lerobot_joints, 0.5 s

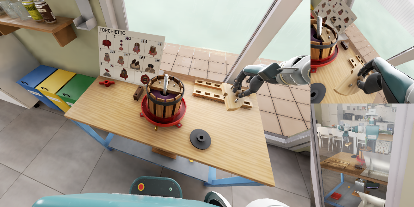R joints 112 90 -94 130 81 -72 33, 425 -287 248, 0 0 -100, 99 16 0, 9, tips 15 34 124, 24 58 126, 7 58 126, -10 43 56, -22 42 51. Torso joints 622. Base. Camera 124 -1 573, 58 4 -81, 6 -100 0
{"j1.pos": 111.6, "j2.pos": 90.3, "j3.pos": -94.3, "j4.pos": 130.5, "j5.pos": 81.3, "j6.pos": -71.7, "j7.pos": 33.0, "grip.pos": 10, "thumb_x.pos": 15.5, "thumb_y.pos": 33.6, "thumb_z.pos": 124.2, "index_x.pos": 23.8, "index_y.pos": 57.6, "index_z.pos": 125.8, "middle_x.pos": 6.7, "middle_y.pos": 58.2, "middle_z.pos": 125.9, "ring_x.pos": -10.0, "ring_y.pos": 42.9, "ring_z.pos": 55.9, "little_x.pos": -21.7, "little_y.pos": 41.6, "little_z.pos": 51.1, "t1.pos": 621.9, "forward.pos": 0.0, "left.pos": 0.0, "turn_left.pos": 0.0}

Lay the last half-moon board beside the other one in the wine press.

{"j1.pos": 118.9, "j2.pos": 54.4, "j3.pos": -98.4, "j4.pos": 135.4, "j5.pos": 78.0, "j6.pos": -103.1, "j7.pos": 109.7, "grip.pos": 0, "thumb_x.pos": 16.4, "thumb_y.pos": 47.6, "thumb_z.pos": 119.7, "index_x.pos": 22.6, "index_y.pos": 51.2, "index_z.pos": 123.5, "middle_x.pos": 6.2, "middle_y.pos": 50.1, "middle_z.pos": 122.6, "ring_x.pos": -10.1, "ring_y.pos": 42.6, "ring_z.pos": 55.9, "little_x.pos": -21.3, "little_y.pos": 41.4, "little_z.pos": 51.3, "t1.pos": 621.7, "forward.pos": 0.1, "left.pos": -0.1, "turn_left.pos": 0.0}
